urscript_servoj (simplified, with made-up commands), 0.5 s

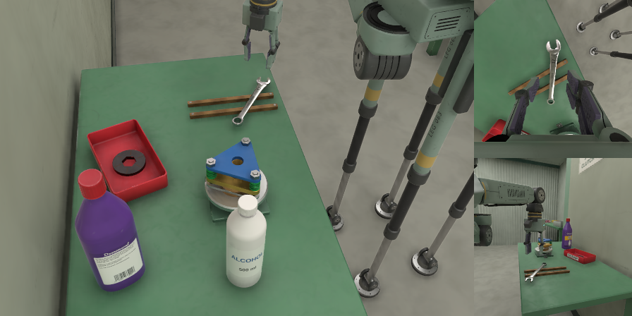R joints 106 109 -61 134 -57 96 163, 474 -155 136, 1 0 -100, -78 62 -1, 50. Torso joints 512. Base. Camera 847 765 816, -22 -64 -73, -95 31 2
servoj([1.8511, 1.8952, -1.0610, 2.3314, -0.9895, 1.6834, 2.8424])
rq_move(148)
set_torso([0.512])
set_base([0.000, 0.000, 0.0000])

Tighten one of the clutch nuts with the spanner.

servoj([1.8365, 1.9343, -0.9692, 2.2427, -0.9043, 1.7631, 2.7678])
set_base([0.000, 0.000, 0.0005])
